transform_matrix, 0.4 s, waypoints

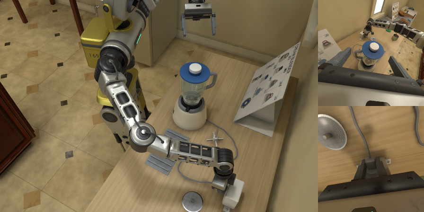R 547 -443 49, 14 -4 -99, 27 96 0, 27. L 363 35 423, 22 -84 -50, -97 -26 0, 110. Base. Camera 400 -885 1047, -15 62 -77, 98 21 -1
right matrix: -0.953 0.270 0.135 0.547 0.267 0.963 -0.041 -0.443 -0.141 -0.003 -0.990 0.049; gripper: 0.027
left matrix: 0.130 -0.967 0.220 0.363 -0.480 -0.256 -0.839 0.035 0.867 0.004 -0.497 0.423; gripper: 0.110
base: 0.000 0.000 0.000

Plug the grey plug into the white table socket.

right matrix: -0.948 0.275 0.163 0.552 0.271 0.962 -0.048 -0.445 -0.170 -0.001 -0.985 0.050; gripper: 0.015
left matrix: 0.133 -0.967 0.216 0.366 -0.482 -0.253 -0.839 0.034 0.866 0.007 -0.500 0.422
